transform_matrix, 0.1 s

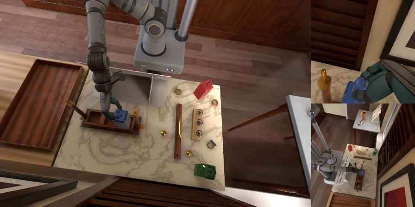R 526 -90 212, 14 51 -85, 97 -26 0, 19, tips 13 22 105, 17 53 106, 3 53 106. Base. Camera 706 44 802, -39 2 -92, -13 99 8
matrix: 0.216 0.966 0.139 0.526 0.822 -0.257 0.508 -0.090 0.526 0.005 -0.850 0.212; gripper: 0.019; thumb: 0.013 0.022 0.105; index: 0.017 0.053 0.106; middle: 0.003 0.053 0.106
base: 0.000 0.000 0.000

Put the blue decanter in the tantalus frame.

matrix: 0.216 0.967 0.136 0.519 0.820 -0.255 0.511 -0.091 0.529 0.000 -0.849 0.211; gripper: 0.004; thumb: 0.016 0.042 0.098; index: 0.017 0.039 0.101; middle: 0.004 0.045 0.102
